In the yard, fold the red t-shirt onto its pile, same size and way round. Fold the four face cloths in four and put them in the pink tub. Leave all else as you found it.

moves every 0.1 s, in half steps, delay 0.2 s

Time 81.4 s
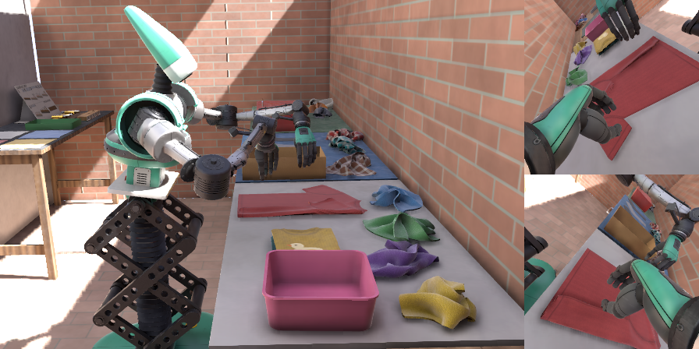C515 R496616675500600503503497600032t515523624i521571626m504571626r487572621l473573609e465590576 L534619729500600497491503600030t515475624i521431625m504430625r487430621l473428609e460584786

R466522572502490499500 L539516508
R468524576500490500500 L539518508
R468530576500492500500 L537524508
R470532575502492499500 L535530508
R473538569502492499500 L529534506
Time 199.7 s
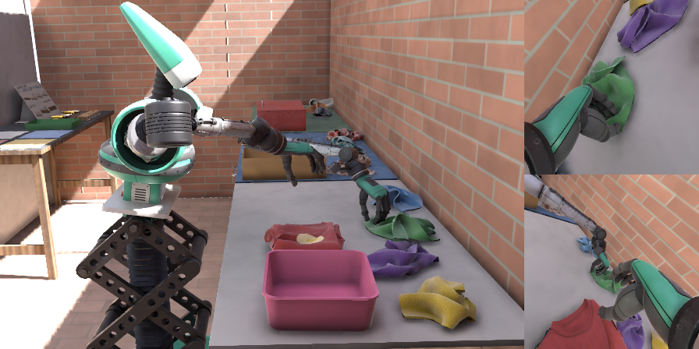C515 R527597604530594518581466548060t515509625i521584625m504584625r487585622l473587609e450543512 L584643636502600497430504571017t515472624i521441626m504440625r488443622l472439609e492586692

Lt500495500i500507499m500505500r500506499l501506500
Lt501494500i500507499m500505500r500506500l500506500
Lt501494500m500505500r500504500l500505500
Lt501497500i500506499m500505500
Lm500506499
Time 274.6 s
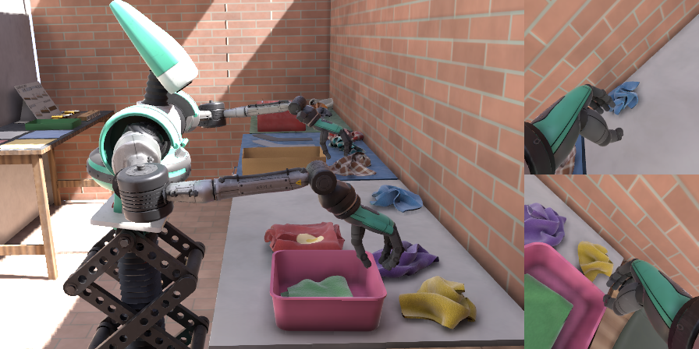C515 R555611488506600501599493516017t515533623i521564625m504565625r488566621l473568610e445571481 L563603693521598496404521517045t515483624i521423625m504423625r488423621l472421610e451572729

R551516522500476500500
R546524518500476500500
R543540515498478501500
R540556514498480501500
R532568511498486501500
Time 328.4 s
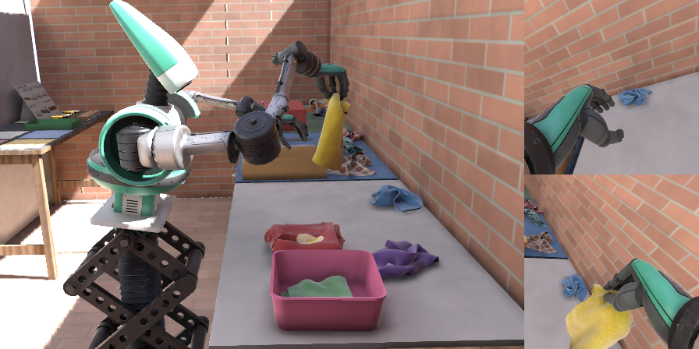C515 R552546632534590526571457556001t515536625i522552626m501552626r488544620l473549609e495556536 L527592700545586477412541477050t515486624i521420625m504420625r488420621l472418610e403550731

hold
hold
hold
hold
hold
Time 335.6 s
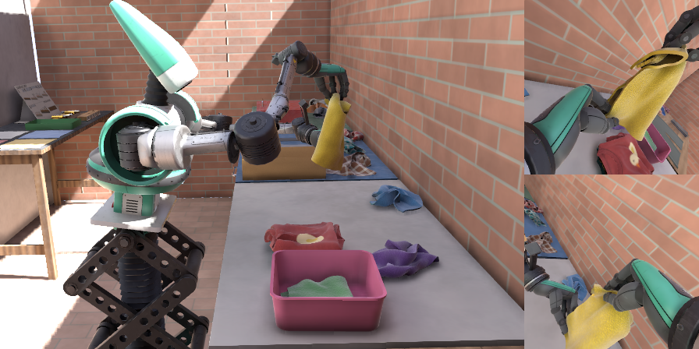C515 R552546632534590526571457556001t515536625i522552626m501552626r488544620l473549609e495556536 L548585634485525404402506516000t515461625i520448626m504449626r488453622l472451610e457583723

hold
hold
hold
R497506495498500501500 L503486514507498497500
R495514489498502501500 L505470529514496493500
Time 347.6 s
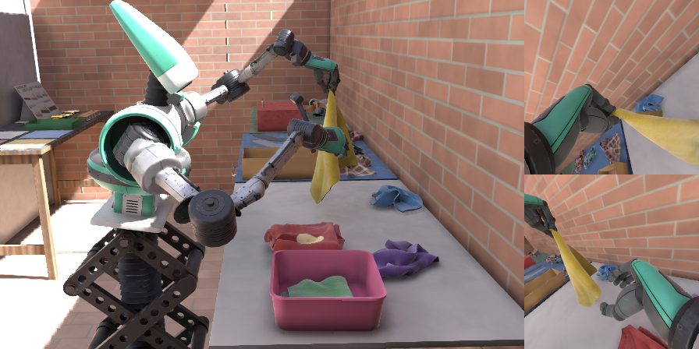C515 R541578604487557581596486525045t515517624i521577625m504577626r488578622l472580609e471592503 L552545665525592531403526501000t516459625i522447626m503452625r488453622l472451610e472543713

R500500504501502502500 L496500502500506500500
R502502508 L495500504500512500500
R502504513504504503500 L494498505500518500500
R502506517504506503500 L492498506500522500500
R501508520502508504500 L491498509499526498500
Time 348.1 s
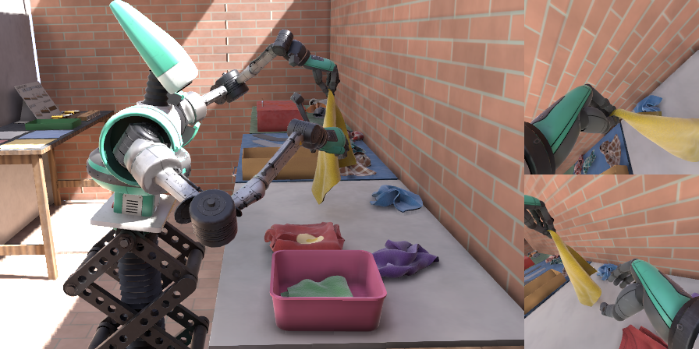C515 R541578605487557581596486524045t515517624i521577625m504577626r488578622l472580609e472592503 L552545665526592530404526506000t516459625i522447626m503452625r488453622l472451610e470544714

R502508519502508504500 L491500509498528501500
R503508521503508505500 L491500509498528501500
R504510522503508505500 L491498509500526500500
R504510522503508505500 L491498509499526498500
R504510522502510504500e505504511 L491500509500528500500
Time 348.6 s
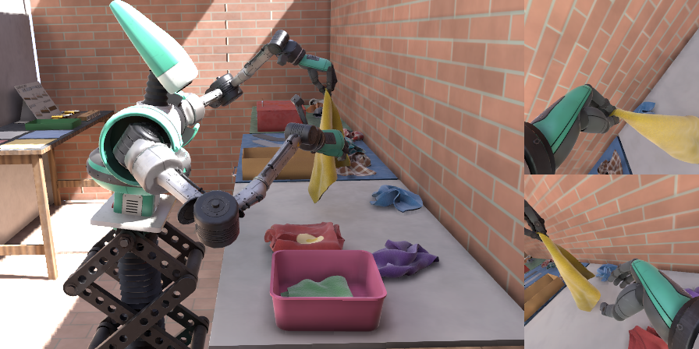C515 R542580610491554584598490517045t515517624i521577625m504577626r488578622l472580609e473593505 L550545667533592522408526528000t516459625i522448626m503452624r488453622l472451610e465548720

R503510525503510505500e506504513 L491498509498528501500
R503510525504510505500e508508516 L491498509498526501500
R499498498500500500500 L499500498500500500500
hold
hold
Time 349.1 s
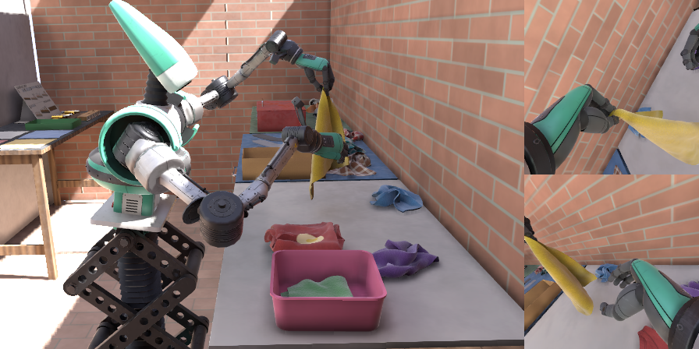C515 R543583617495552586599493510045t515517624i521577625m504577626r488578622l472580609e475595509 L548545668536592517413526543000t516458625i522447626m503452624r488453622l472451610e460550723

hold
hold
hold
R500500500 L500498500
hold
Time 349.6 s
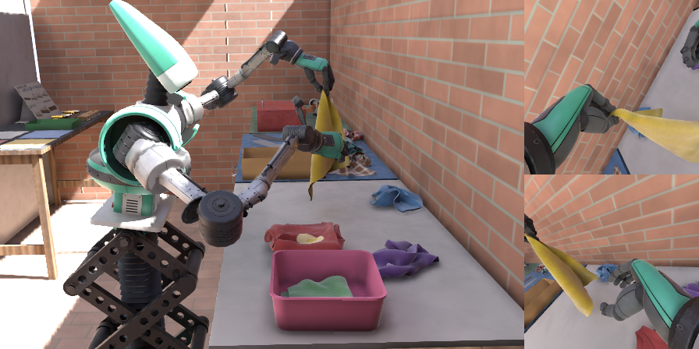C515 R543582615494553585599492512045t515517624i521577625m504577626r488578622l472580609e475594508 L548545668536592517413526543000t516458625i522447626m503452624r488453622l472451610e460550723

hold
hold
hold
hold
hold
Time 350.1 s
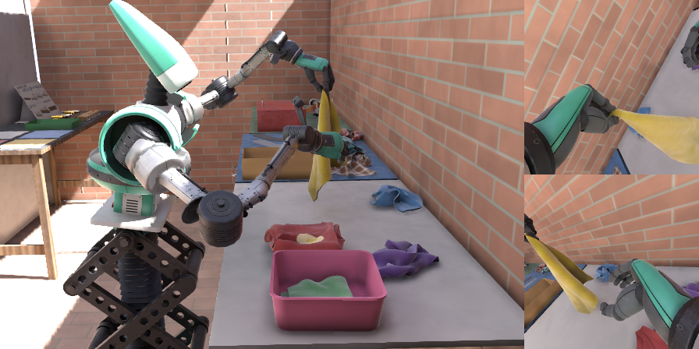C515 R543582615494553585599492512045t515517624i521577625m504577626r488578622l472580609e475594508 L548545668536592517413526543000t516458625i522447626m503452624r488453622l472451610e460550723

hold
hold
hold
hold
hold
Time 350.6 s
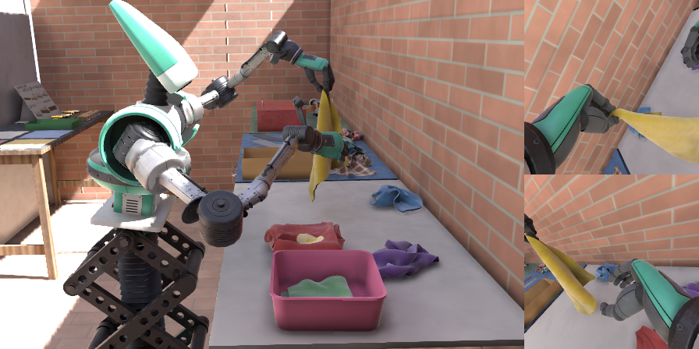C515 R543582615494553585599492512045t515517624i521577625m504577626r488578622l472580609e475594508 L548545668536592517413526543000t516458625i522447626m503452624r488453622l472451610e460550723

hold
hold
hold
hold
hold
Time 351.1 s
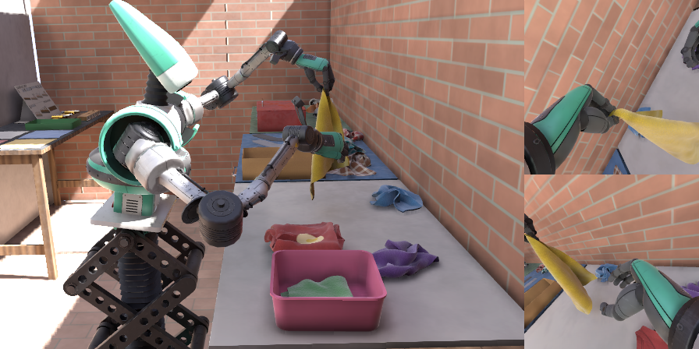C515 R543582615494553585599492512045t515517624i521577625m504577626r488578622l472580609e475594508 L548545668536592517413526543000t516458625i522447626m503452624r488453622l472451610e460550723

hold
hold
hold
hold
hold
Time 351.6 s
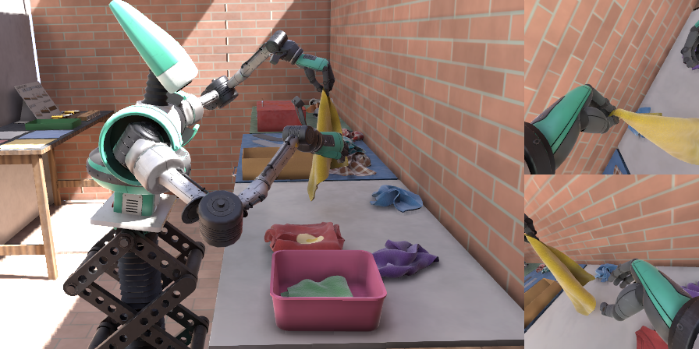C515 R543582615494553585599492512045t515517624i521577625m504577626r488578622l472580609e475594508 L548545668536592517413526543000t516458625i522447626m503452624r488453622l472451610e460550723

hold
hold
hold
hold
hold
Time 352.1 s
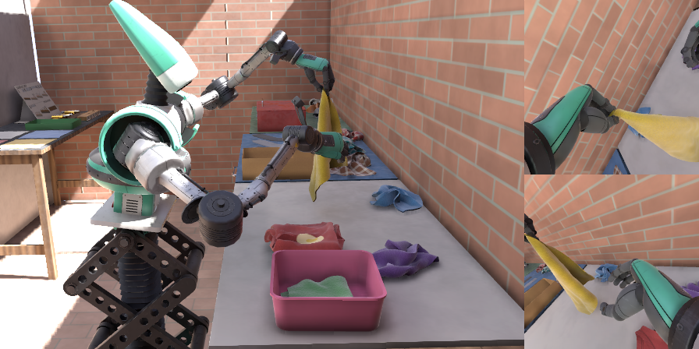C515 R543582615494553585599492512045t515517624i521577625m504577626r488578622l472580609e475594508 L548545668536592517413526543000t516458625i522447626m503452624r488453622l472451610e460550723

hold
hold
hold
hold
hold
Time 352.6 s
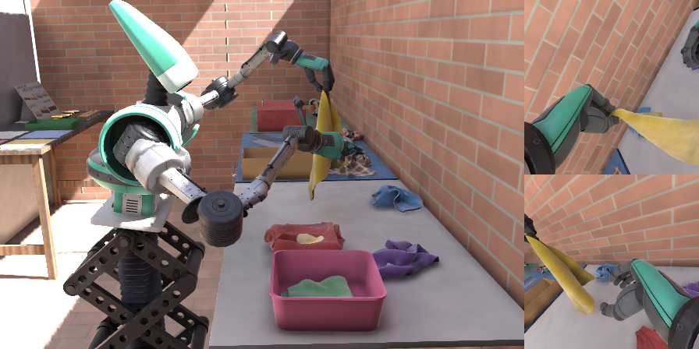C515 R543582615494553585599492512045t515517624i521577625m504577626r488578622l472580609e475594508 L548545668536592517413526543000t516458625i522447626m503452624r488453622l472451610e460550723

hold
hold
hold
hold
hold
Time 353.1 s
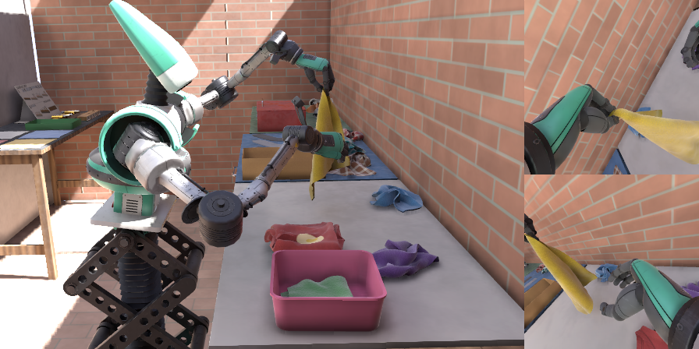C515 R543582615494553585599492512045t515517624i521577625m504577626r488578622l472580609e475594508 L548545668536592517413526543000t516458625i522447626m503452624r488453622l472451610e460550723

hold
hold
hold
hold
hold
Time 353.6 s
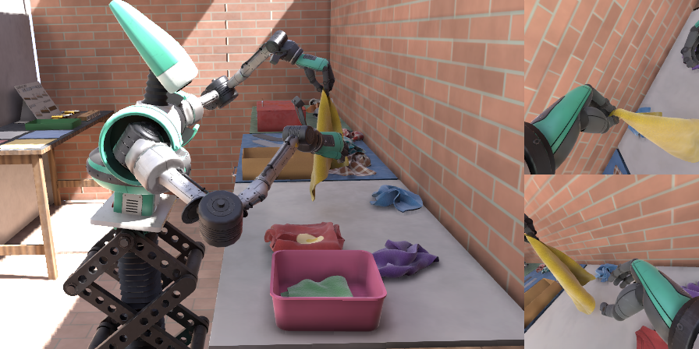C515 R543582615494553585599492512045t515517624i521577625m504577626r488578622l472580609e475594508 L548545668536592517413526543000t516458625i522447626m503452624r488453622l472451610e460550723

hold
hold
hold
hold
hold
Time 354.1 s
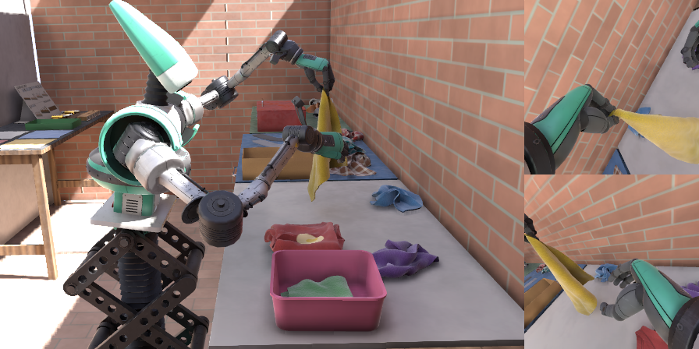C515 R543582615494553585599492512045t515517624i521577625m504577626r488578622l472580609e475594508 L548545668536592517413526543000t516458625i522447626m503452624r488453622l472451610e460550723

hold
hold
hold
hold
hold
hold
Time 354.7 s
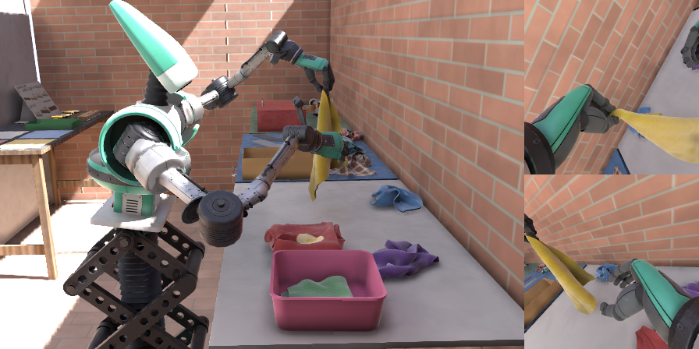C515 R543582615494553585599492512045t515517624i521577625m504577626r488578622l472580609e475594508 L548545668536592517413526543000t516458625i522447626m503452624r488453622l472451610e460550723

hold
hold
hold
hold
L498500501500504500500
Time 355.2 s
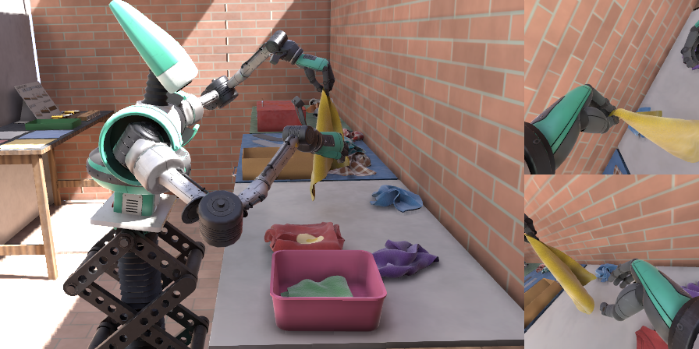C515 R543582615494553585599492512045t515517624i521577625m504577626r488578622l472580609e475594508 L548545668536592517413526543000t516458625i522447626m503452624r488453622l472451610e460550723

L496502502500506500500
L495502504500508500500
L495502504499512498500
L495504504499514498500
L495506504500514500500
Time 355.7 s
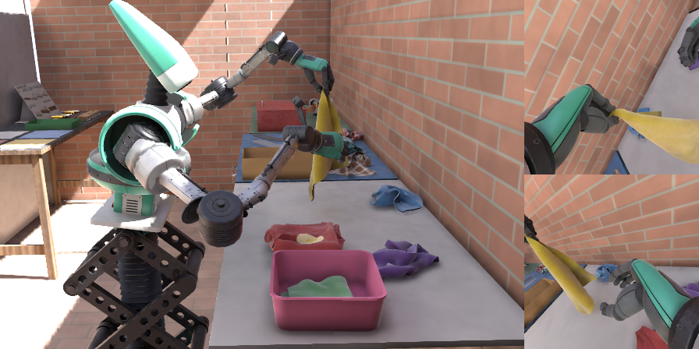C515 R543582615494553585599492512045t515517624i521577625m504577626r488578622l472580609e475594508 L548545669536592516415526546000t516458625i522447626m503452624r488453622l472451610e459551724

L496506506500514500500
L496504506498514501500
L495504504498514501500
L495504504500514500500
L495504504500514500500
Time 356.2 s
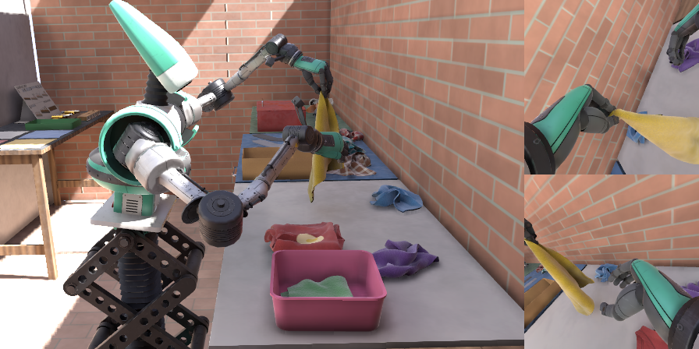C515 R543582615494553585599492512045t515517624i521577625m504577626r488578622l472580609e475594508 L547547670538592511422526556000t516458625i522447626m503452624r488453622l472451610e456553726

L496504506500512500500
L498504505500512500500
L497504504500512500500
L496504502498508501500
L496502502498506501500
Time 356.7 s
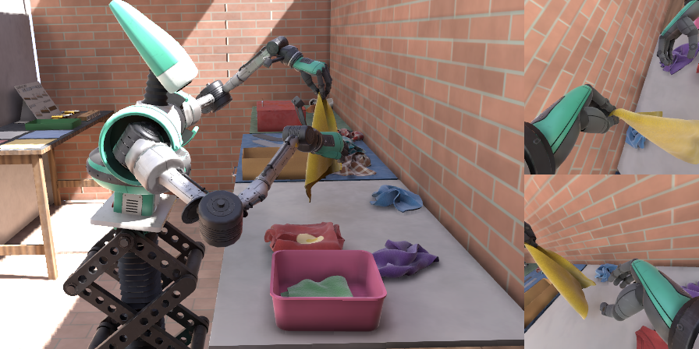C515 R543582615494553585599492512045t515517624i521577625m504577626r488578622l472580609e475594508 L546548671539592506429526565000t516458625i522447626m503452624r488453622l472451610e455555727

L498500501
hold
hold
hold
hold
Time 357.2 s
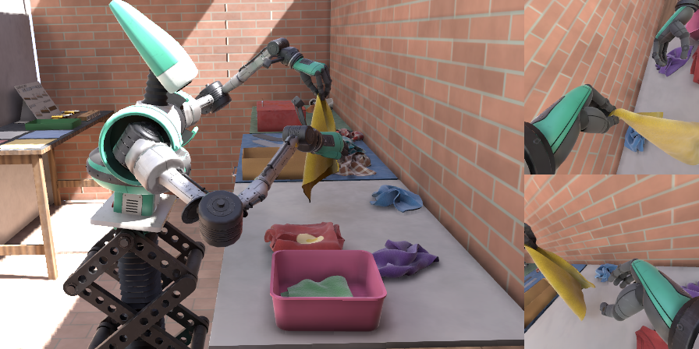C515 R543582615494553585599492512045t515517624i521577625m504577626r488578622l472580609e475594508 L546549671539592504432526568000t516458625i522447626m503452624r488453622l472451610e454555728

hold
hold
hold
hold
hold
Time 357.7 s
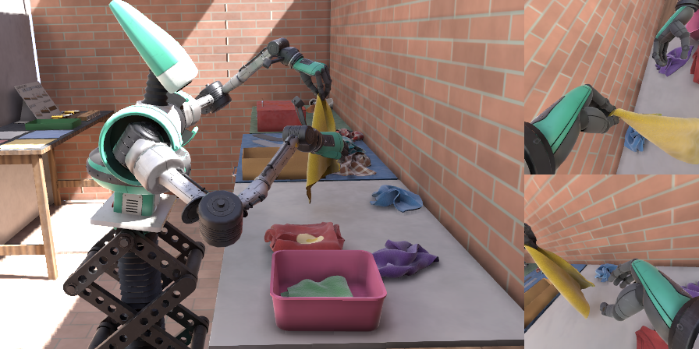C515 R543582615494553585599492512045t515517624i521577625m504577626r488578622l472580609e475594508 L546549671539592504432526568000t516458625i522447626m503452624r488453622l472451610e454555728

hold
hold
hold
hold
hold
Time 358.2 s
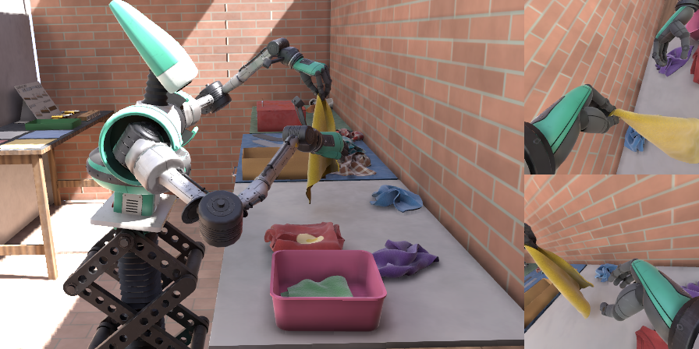C515 R543582615494553585599492512045t515517624i521577625m504577626r488578622l472580609e475594508 L546549671539592504432526568000t516458625i522447626m503452624r488453622l472451610e454555728

hold
hold
hold
hold
hold
